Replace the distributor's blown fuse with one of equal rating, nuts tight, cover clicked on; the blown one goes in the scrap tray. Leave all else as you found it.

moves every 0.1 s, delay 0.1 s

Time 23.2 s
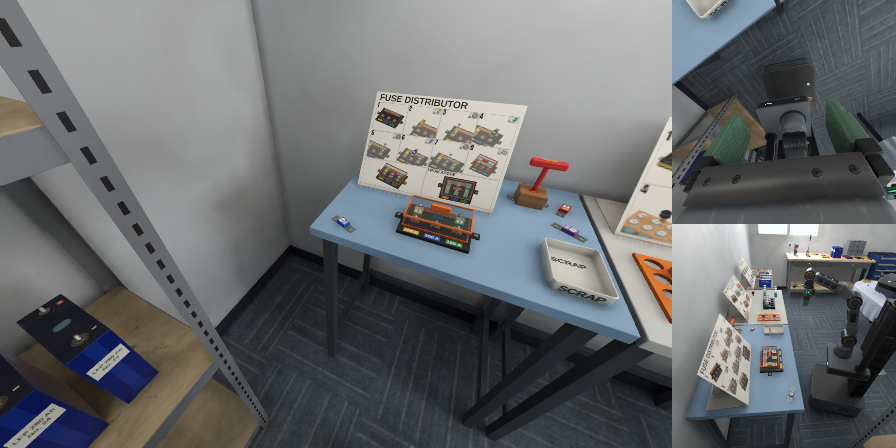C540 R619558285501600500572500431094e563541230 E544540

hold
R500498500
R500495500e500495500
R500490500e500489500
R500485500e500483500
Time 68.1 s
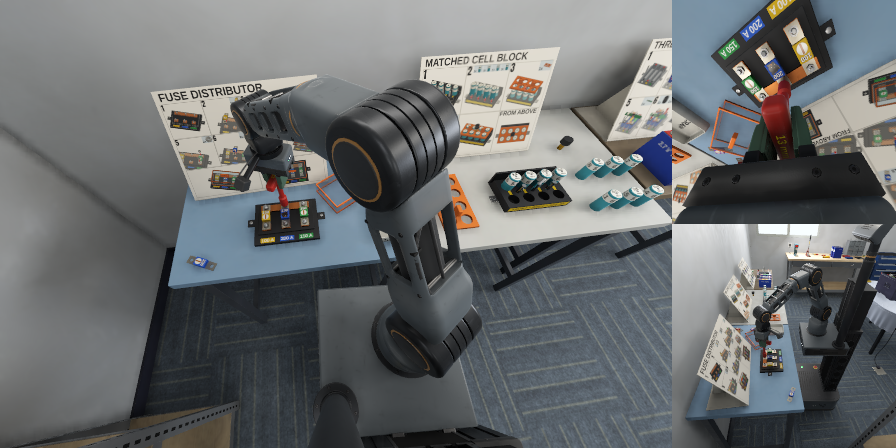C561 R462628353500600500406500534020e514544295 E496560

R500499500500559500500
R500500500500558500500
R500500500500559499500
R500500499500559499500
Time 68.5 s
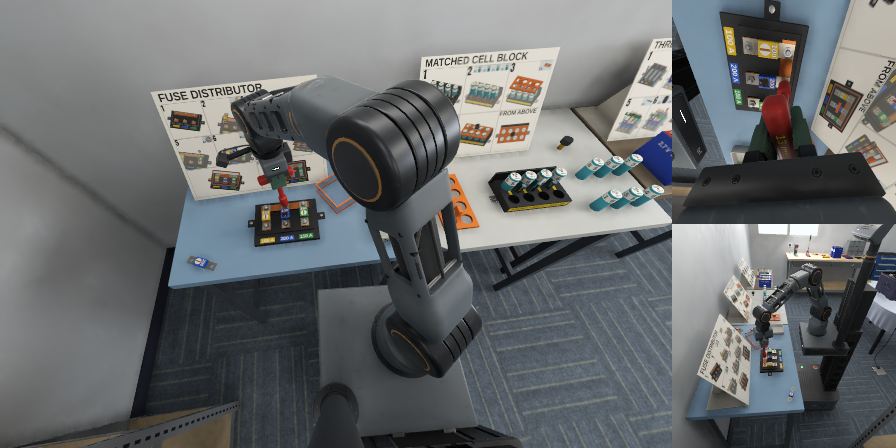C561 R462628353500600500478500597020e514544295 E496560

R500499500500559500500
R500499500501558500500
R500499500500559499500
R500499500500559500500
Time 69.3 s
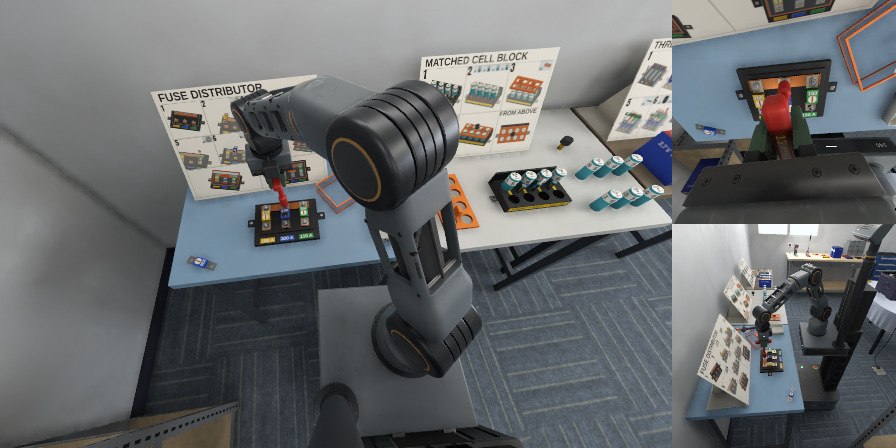C561 R462628353500600500600500501020e514544295 E496560

R500499500501559500500
R500499500500559500500
R501499500500559500500
R501499501500558500500
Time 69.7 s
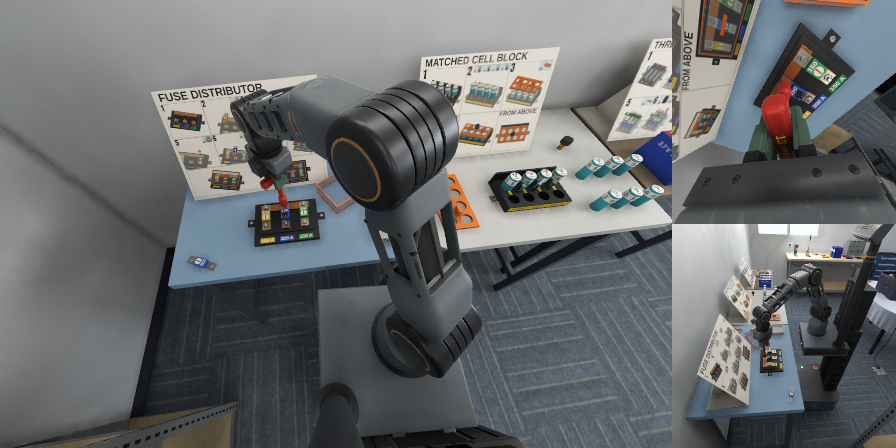C561 R462628353500600500571500430020e514544295 E496560

R501499500500553500500
R500500500500546499500
R500500500500531499500
R500499500501516500500
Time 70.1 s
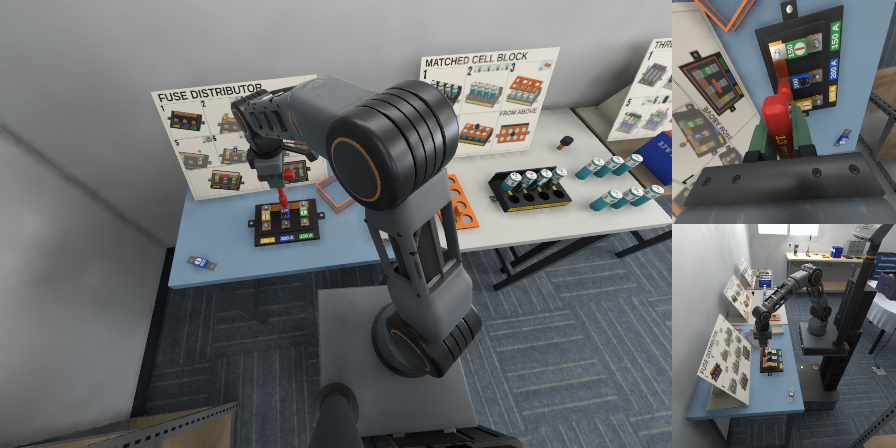C561 R462628353500600500505500400020e514544295 E496560

R500500500
R500502500500502500500
R500507500
R501509500
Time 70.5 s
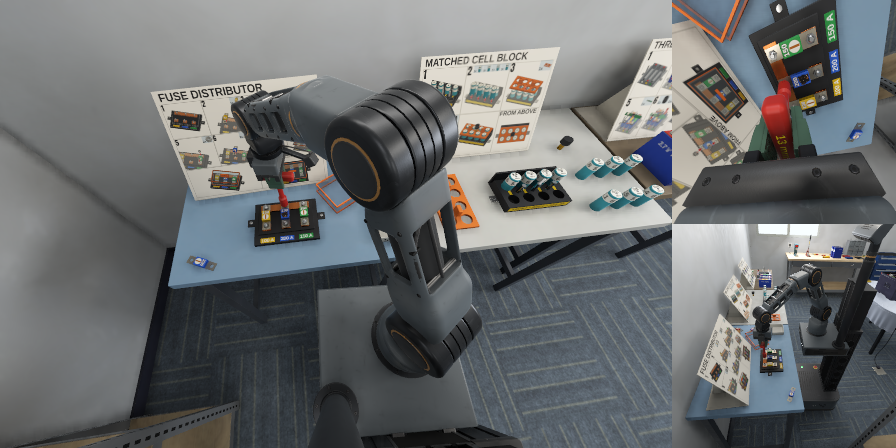C561 R462629353500600500495500400020e514544295 E496560

R501507500
hold
hold
R500499500500476500500
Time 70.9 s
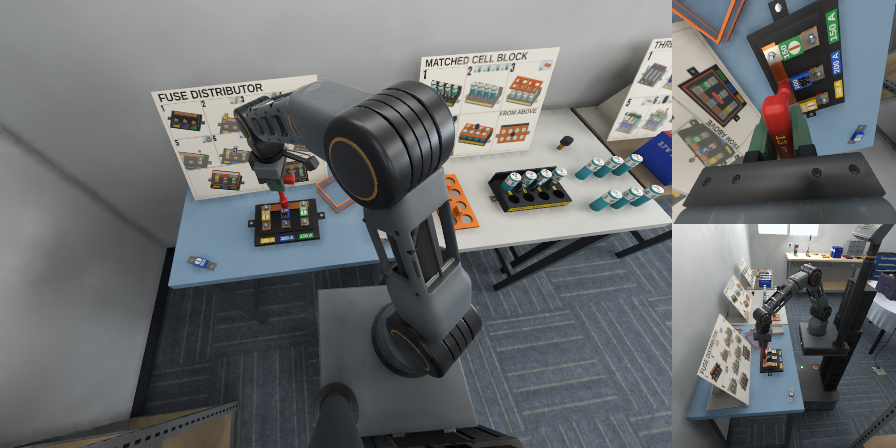C561 R462631353500600500495500400020e513544296 E496560

R500499500500453500500
R500499500500444500500
R500499500500442500500
R500499500500441500500
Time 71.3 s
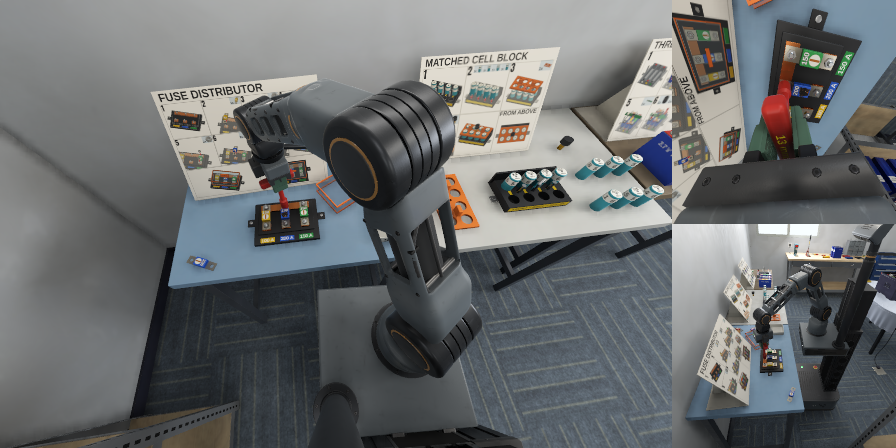C561 R462631353500600500568500427020e514544296 E496560

R500499500500442500500
R500499500500442500500
R500499500500441500500
R500499500500441500500
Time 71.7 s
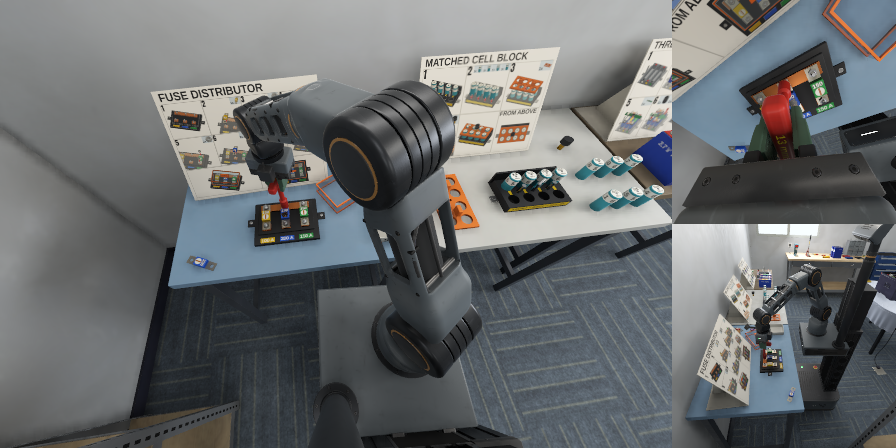C561 R462631353500600500600500506020e514544296 E496560

R500499500500441500500
R500499500500441500500
R501499500500441500500
R501499500500441500500
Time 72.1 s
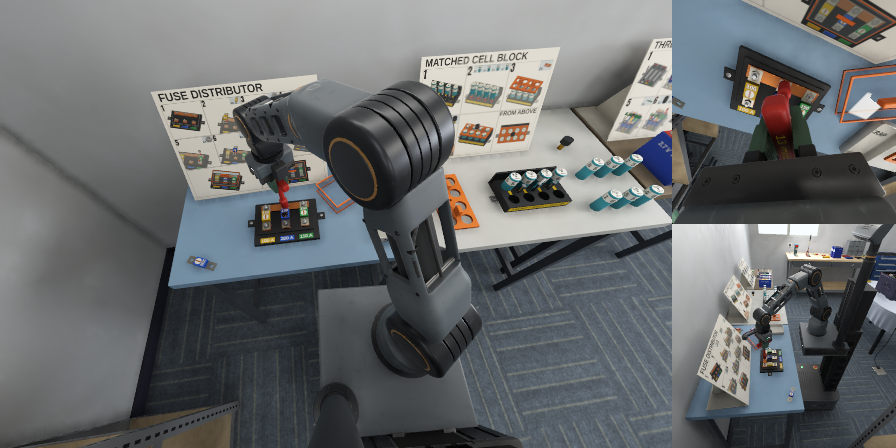C561 R462631353500600500567500575020e513544296 E496560

R501499500500441500500
R501499500500441499500
R501499500500441500500
R501499500500441500500
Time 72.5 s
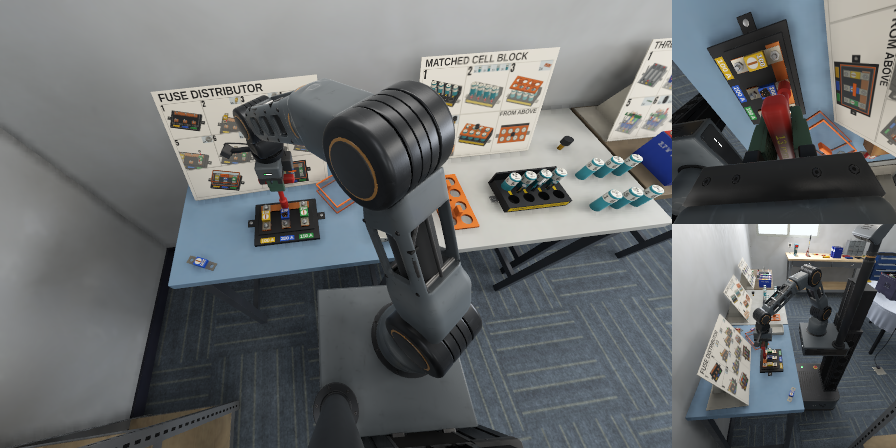C561 R462631352500600500484500599020e514544296 E496560

R501499500500441500500
R500500500500442500500
R501499500500448500500
R501496500500470500500
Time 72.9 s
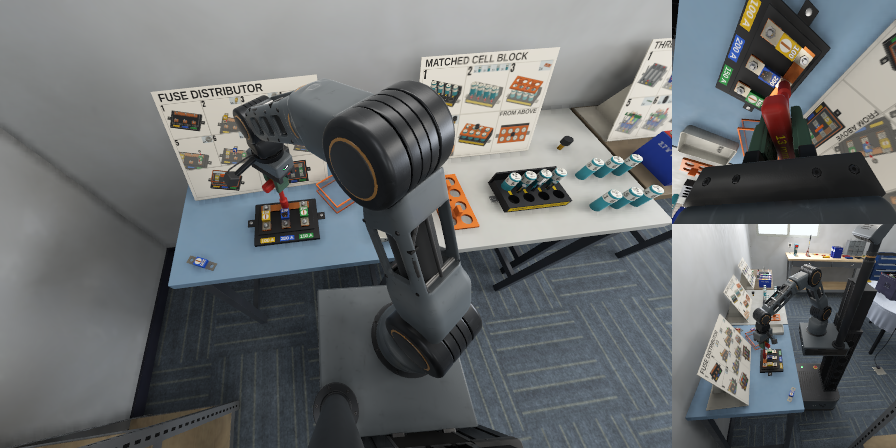C561 R462631352500600500410500543020e514544296 E496560

R501493500500493500500
R500490500
R500489500500504499500
R500493499500515499500
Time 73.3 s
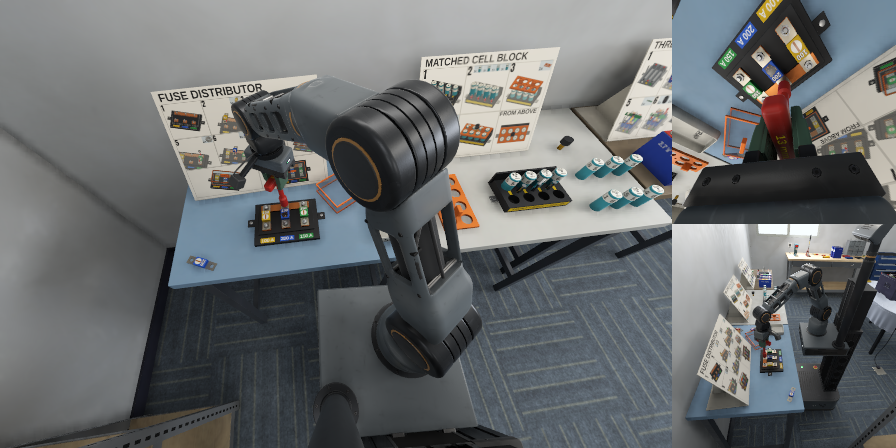C561 R462627353500600500407500538020e514544295 E496560

R500498498500530500500
R500499497501544500500
R501498495501554500500
R501497493500558500500
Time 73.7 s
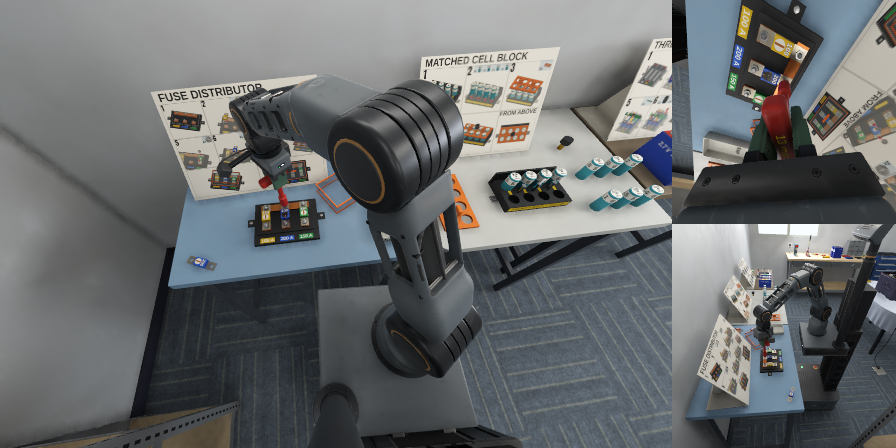C561 R462626351500600501448500585020e515543294 E496560

R501497492500559500500
R501498491500558500500
R501498491500558500500
R501498491500558500500
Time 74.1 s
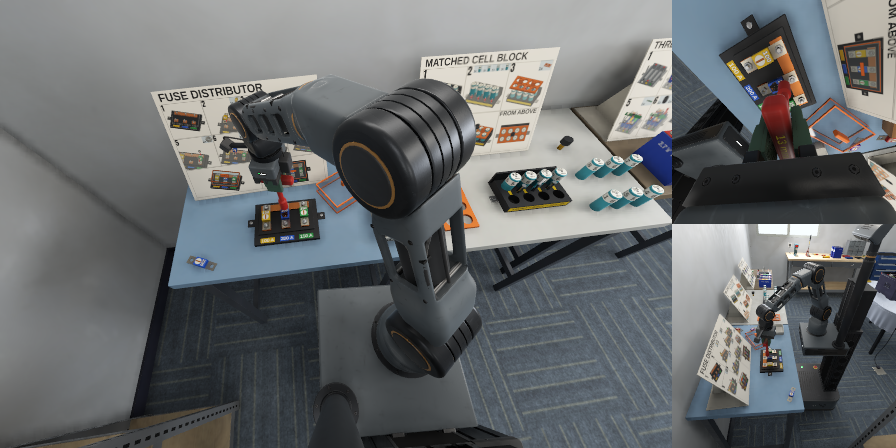C561 R463625348500600500523500597020e516542292 E496560

R501499490500559499500
R501499490500559499500
R501499490500558500500
R501500490500558500500
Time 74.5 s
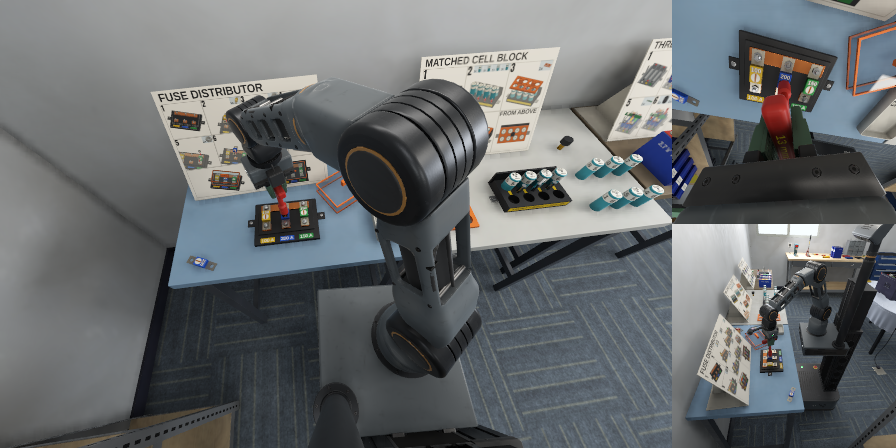C561 R463625344500600500590500544020e517540289 E496560

R502501491500560500500
R502501492500559500500
R502501492500559499500
R501501493500559499500
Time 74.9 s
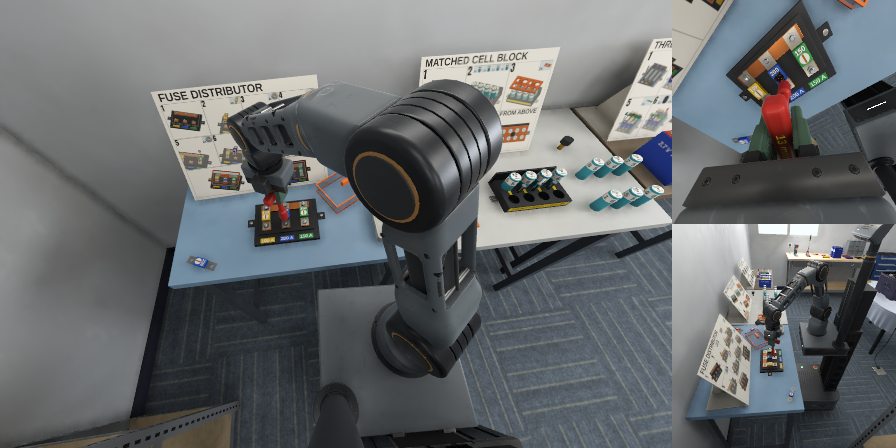C561 R464626339500600500585500448020e519539287 E496560

R500501495501557500500
R501501497501549500500
R501502497500539500500
R500501499500525500500
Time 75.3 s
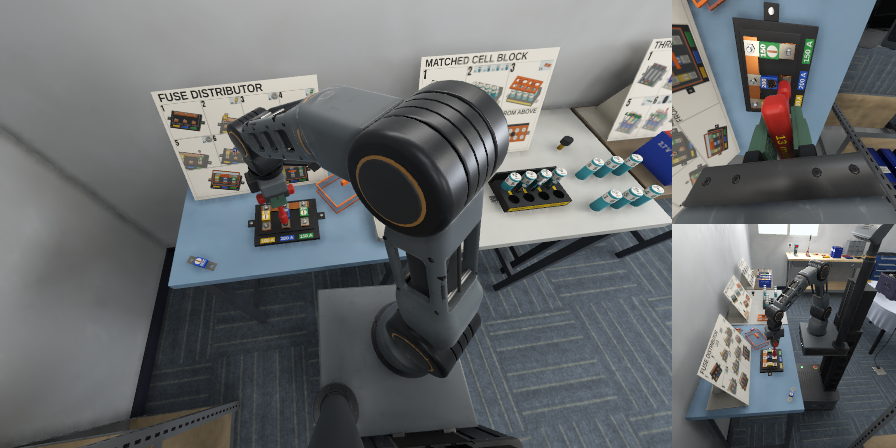C561 R464627338500600500527500404020e519538286 E496560

R500500500500514500500
R500503500500506500500
R501506500500502500500
hold
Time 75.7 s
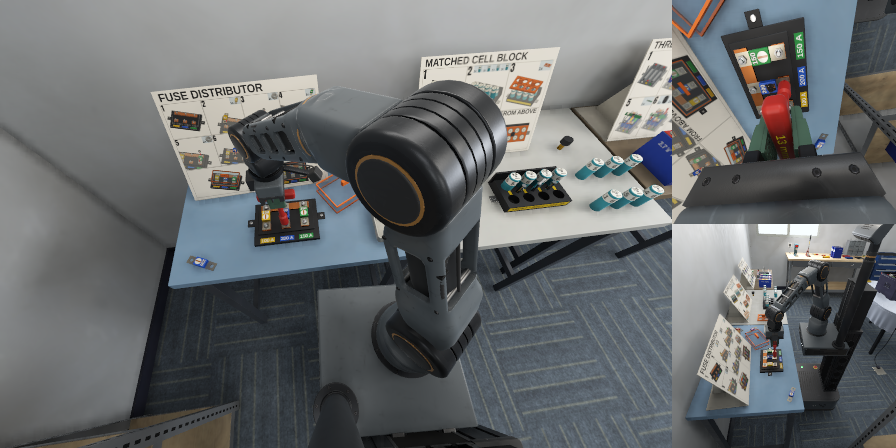C561 R464628337500600500515500401020e519539286 E496560

hold
hold
R500500500
R500501499
R500504499
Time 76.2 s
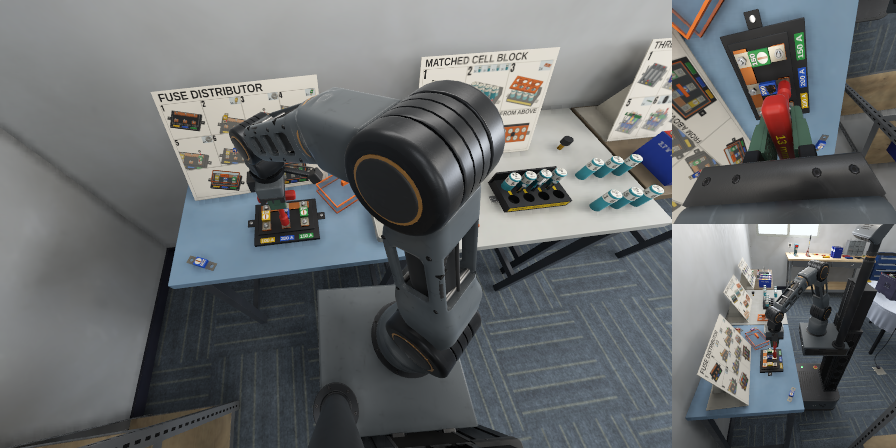C561 R464629338500600500514500401020e519539286 E496560

R500506500
R500504500
R500501500
hold
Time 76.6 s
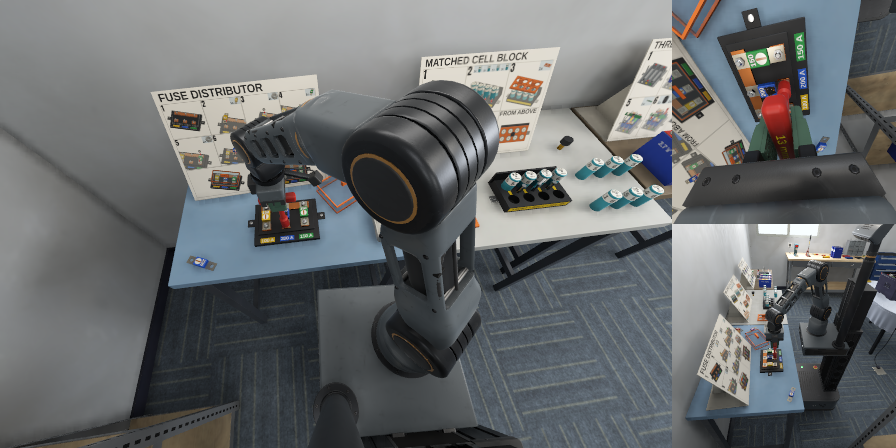C561 R464631337500600500514500401020e518539287 E496560

hold
R500499500500481500500
R500499500500460500500
R500499500500449500500
R500499500499443500500
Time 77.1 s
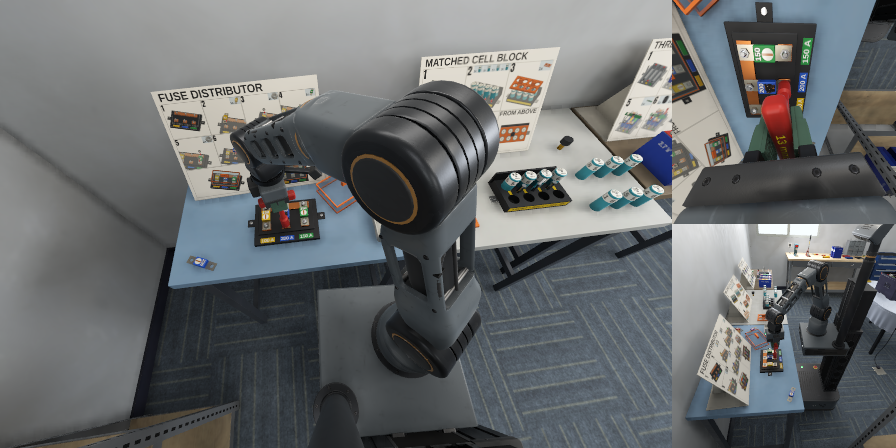C561 R464631337500600500551500414020e518539287 E496560

R500499500499442500500
R500499500499441500500
R500499499500441500500
R500499499500442500500
